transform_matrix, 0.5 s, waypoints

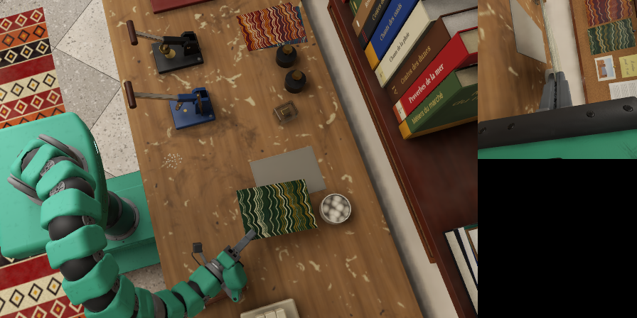R 519 -308 102, 85 51 -12, 11 4 99, 1. Camera 450 -434 1300, 8 28 -96, 96 -27 0
matrix: -0.509 0.112 0.853 0.519 0.860 0.040 0.508 -0.308 0.023 0.993 -0.116 0.102; gripper: 0.001

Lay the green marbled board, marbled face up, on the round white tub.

matrix: -0.326 0.155 0.933 0.646 0.945 0.043 0.323 -0.322 0.010 0.987 -0.160 0.105; gripper: 0.000
